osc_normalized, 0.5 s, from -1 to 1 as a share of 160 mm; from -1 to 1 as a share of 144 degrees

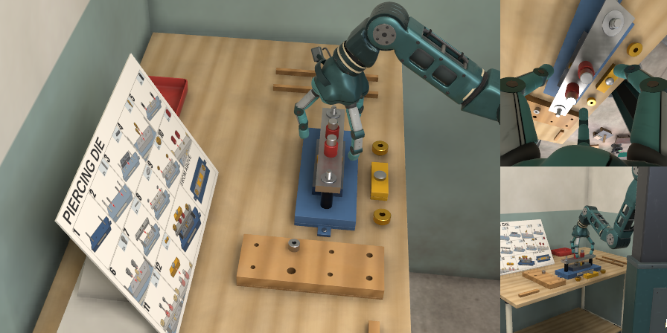R 512 181 918, -2 -2 -100, -83 -56 3, 103, tips 0 -60 152, 52 30 152, -52 30 152. Base. Camera -131 1168 1849, 49 -57 -66, -75 -66 0

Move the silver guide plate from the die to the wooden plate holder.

[-0.003, 0.001, -0.153, 0.000, 0.003, 0.000, -0.40, 0.000, 0.000, 0.000, 0.000, 0.000, 0.000, 0.000, 0.000, 0.000, 0.000, 0.000, 0.000]
